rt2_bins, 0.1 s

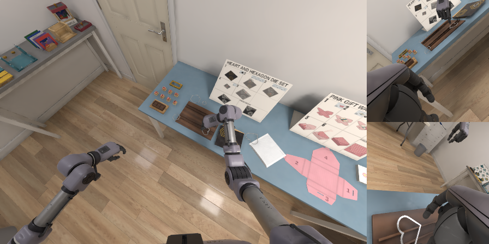R 519 -177 57, 16 5 -99, -17 99 2, 28, tips 15 17 124, 23 76 126, 5 43 74, -11 40 66, -27 37 60. L 350 339 137, 0 0 -100, -76 64 0, 9, tips 15 -29 124, 22 -63 126, 5 -43 74, -11 -40 66, -27 -37 59. Base. Head -3 66. Camera 220 -3 831, 41 -2 -91, -5 -100 0

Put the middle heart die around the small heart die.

0 128 129 121 128 128 128 181 128 128 128 128 128 128 128 128 128 128 128 128 128 128 128 128 128 128 128 128 128 230 128 128 128 128 128 128 128 128 128 128 128 128 128 128 128 128 128 128 128 128
